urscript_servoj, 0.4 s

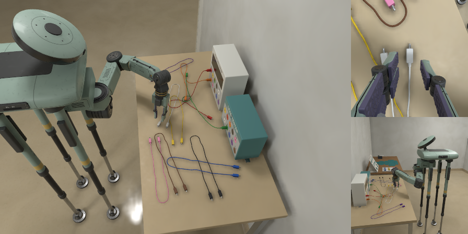R joints -82 88 76 134 -111 -95 63, 523 40 60, -11 -22 -97, -89 46 0, 34. Torso joints 608. Base. Camera 477 -896 1175, 9 63 -77, 99 -14 0
servoj([-1.4331, 1.5440, 1.3289, 2.3406, -1.9460, -1.6557, 1.1010])
rq_move(183)
set_torso([0.608])
set_base([0.000, 0.000, 0.0000])

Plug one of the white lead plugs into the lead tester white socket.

servoj([-1.4376, 1.5093, 1.3850, 2.3464, -1.8835, -1.6456, 1.1281])
rq_move(196)
set_base([0.000, 0.000, -0.0002])
